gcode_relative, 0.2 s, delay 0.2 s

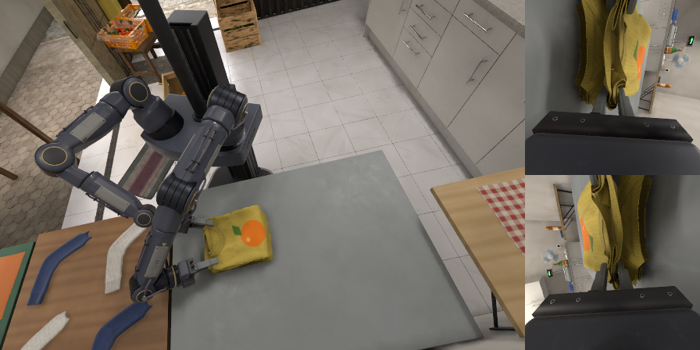R 389 176 58, -24 85 -47, 24 -42 -87, 18. L 510 244 59, -60 64 -48, -24 42 87, 18. Base. Camera 597 575 911, -46 -27 -85, -30 94 -14

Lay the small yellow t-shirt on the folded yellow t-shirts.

T1 G91 G1 X4.4 Y-8.8 Z2.1 A-0.8 B-0.4 C0.1 S19.0
T2 G91 G1 X4.7 Y-8.2 Z2.0 A-0.7 B0.1 C0.1 S19.3
